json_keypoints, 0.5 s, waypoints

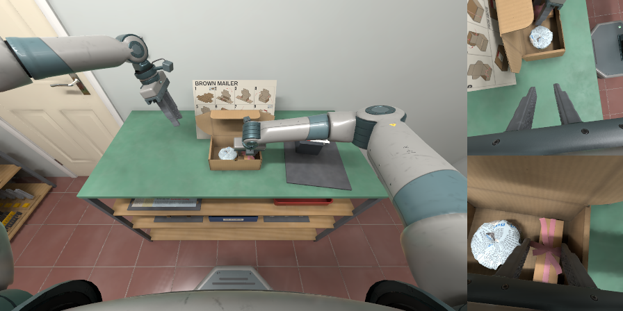R 675 -64 34, 43 0 -90, 1 -100 0, 60. L 675 227 241, 0 -26 -97, -100 0 0, 36. Base. Head 0 50. Camera 134 1 665, 64 0 -77, 0 -100 0
{"right": {"points": [623.7, -64.5, 142.2, 674.3, -23.9, 33.6, 675.1, -104.3, 33.7]}, "left": {"points": [675.8, 258.6, 356.8, 647.5, 227.2, 241.1, 703.5, 227.4, 240.9]}, "base": [0.0, 0.0, 0.000], "head": [0.001, 0.872]}

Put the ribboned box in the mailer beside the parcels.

{"right": {"points": [624.3, -66.1, 127.7, 675.1, -27.7, 19.1, 675.9, -103.4, 19.1]}, "left": {"points": [675.8, 258.7, 356.7, 647.4, 227.3, 241.0, 703.4, 227.5, 240.8]}, "base": [0.0, 0.1, 0.000]}
